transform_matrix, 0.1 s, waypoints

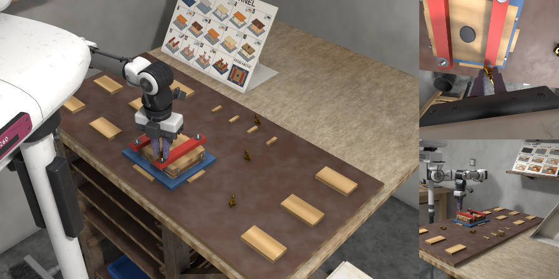R 504 -170 985, 0 0 -100, -2 -100 0, 17. Base. Camera -378 -644 1837, 72 28 -63, 36 -93 0
matrix: 1.000 -0.021 0.000 0.504 -0.021 -1.000 -0.003 -0.170 0.000 0.003 -1.000 0.985; gripper: 0.017
base: 0.000 0.000 0.000

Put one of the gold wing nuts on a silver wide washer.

matrix: 1.000 -0.007 -0.010 0.504 -0.007 -1.000 -0.002 -0.170 -0.010 0.002 -1.000 0.979; gripper: 0.000
